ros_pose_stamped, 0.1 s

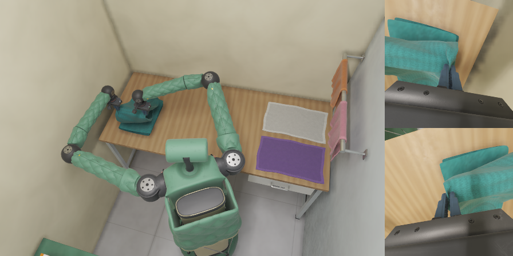R 743 186 1023, 2 -1 -100, 54 84 0, 7. L 861 381 1021, 3 -2 -100, 54 84 0, 4. Base. Camera -567 40 2698, 54 -7 -84, -28 -96 -10
right_pose: {position: {x: 0.7433, y: 0.1856, z: 1.0229}, orientation: {x: 0.280, y: 0.960, z: -0.001, w: 0.013}}
right_gripper: {position: 0.0068}
left_pose: {position: {x: 0.8613, y: 0.3808, z: 1.0209}, orientation: {x: 0.281, y: 0.960, z: -0.004, w: 0.015}}
left_gripper: {position: 0.0035}
base: {forward: 0.0000, left: 0.0000, turn_left: 0.000}

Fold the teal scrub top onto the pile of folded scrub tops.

right_pose: {position: {x: 0.7532, y: 0.1796, z: 1.0469}, orientation: {x: 0.279, y: 0.960, z: -0.005, w: 0.018}}
right_gripper: {position: 0.0074}
left_pose: {position: {x: 0.8714, y: 0.3745, z: 1.0456}, orientation: {x: 0.281, y: 0.960, z: -0.007, w: 0.020}}
left_gripper: {position: 0.0006}
base: {forward: -0.0001, left: 0.0000, turn_left: 0.000}
